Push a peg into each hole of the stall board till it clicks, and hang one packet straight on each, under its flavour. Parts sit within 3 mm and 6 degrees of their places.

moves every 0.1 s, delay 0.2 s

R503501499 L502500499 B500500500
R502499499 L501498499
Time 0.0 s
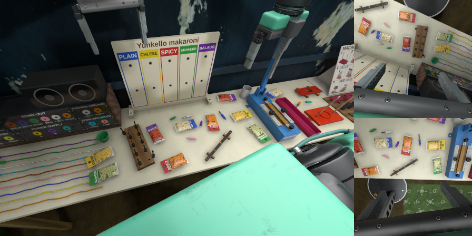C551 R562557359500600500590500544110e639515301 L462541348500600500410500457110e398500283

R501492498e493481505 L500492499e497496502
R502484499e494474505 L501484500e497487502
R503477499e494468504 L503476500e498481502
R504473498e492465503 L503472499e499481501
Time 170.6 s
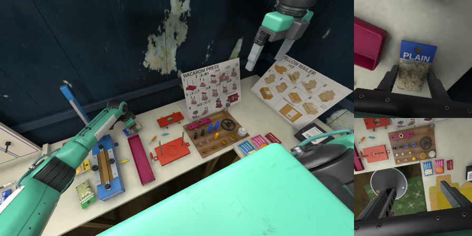C551 R562558354500600500590500544110e640517295 L431683382513598511435500576059e405609283

hold
L500499498500500500497
hold
hold
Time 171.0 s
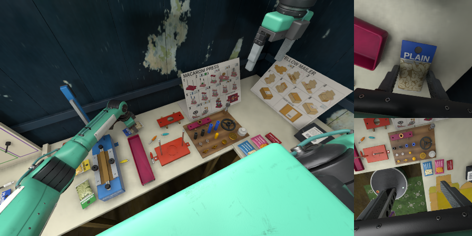C551 R562558354500600500590500544110e640517295 L431683382513599511435500576055e405609283

L500499497500500500497
hold
hold
L500496497
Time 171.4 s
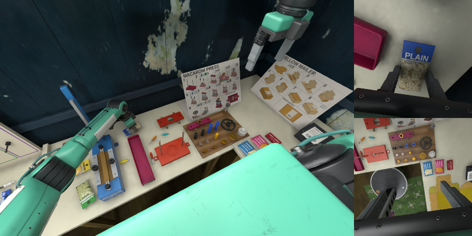C551 R562558354500600500590500544110e640517295 L431683382513599511435500576051e405609283

L499492497501500500497
L498484496501500500509
L497478495501500500497
L497472492503502501500
L497468487505505503500e486491499
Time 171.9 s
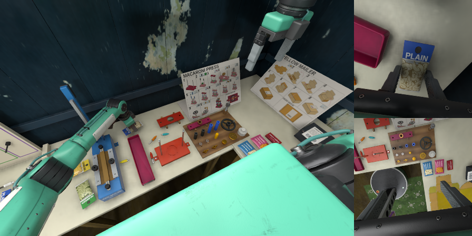C551 R562558354500600500590500544110e640517295 L431680381513599511435500576050e403609282

L496466482507508505500
L496465479509511507500
L497466476511512508500
L497468475511512509500
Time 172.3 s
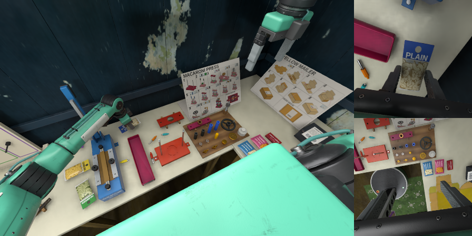C551 R562558354500600500590500544110e640517295 L430667377509598517440492580048e392607277

L496470475510513509500
L495471476510513510500
L494474477509513511500
L494476477509512511500
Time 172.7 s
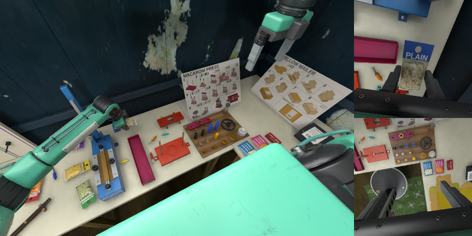C551 R562558354500600500590500544110e640518295 L428653368502595532457472586048e379605268

L493477478508512511500
L493478478508512512500
L493479480508512513500
L492482481508512513500
